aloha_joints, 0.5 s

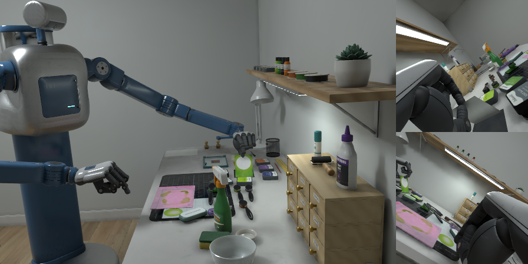R joints 44 48 -85 115 -42 -19 99, 622 17 866, 39 53 -76, 51 56 65, 0, tips 30 63 114, 25 68 177, 8 62 105, -14 57 94, -32 55 85. L joints 7 59 -8 52 -28 65 72, 668 704 841, 55 -40 -73, -56 47 -68, 0, tips 24 -54 154, 27 -74 157, 9 -64 89, -14 -61 80, -31 -60 72. Torso joints 435. Camera 1808 -703 1367, -71 68 -20, 70 71 -6
[0.122, 1.024, -0.147, 0.913, -0.484, 1.139, 1.254, 0.00, 0.024, -0.054, 0.154, 0.027, -0.074, 0.157, 0.009, -0.064, 0.089, -0.014, -0.061, 0.080, -0.031, -0.060, 0.072, 0.773, 0.837, -1.488, 2.000, -0.741, -0.336, 1.734, 0.00, 0.030, 0.063, 0.114, 0.025, 0.068, 0.177, 0.008, 0.062, 0.105, -0.014, 0.057, 0.094, -0.032, 0.055, 0.085, 0.435]

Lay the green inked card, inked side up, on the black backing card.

[0.140, 1.066, -0.212, 0.919, -0.538, 1.101, 1.326, 0.11, 0.024, -0.038, 0.157, 0.024, -0.091, 0.157, 0.009, -0.062, 0.100, -0.014, -0.059, 0.086, -0.030, -0.056, 0.081, 0.772, 0.838, -1.487, 2.000, -0.742, -0.335, 1.734, 0.00, 0.030, 0.063, 0.114, 0.024, 0.068, 0.177, 0.008, 0.062, 0.105, -0.014, 0.057, 0.094, -0.032, 0.055, 0.085, 0.435]
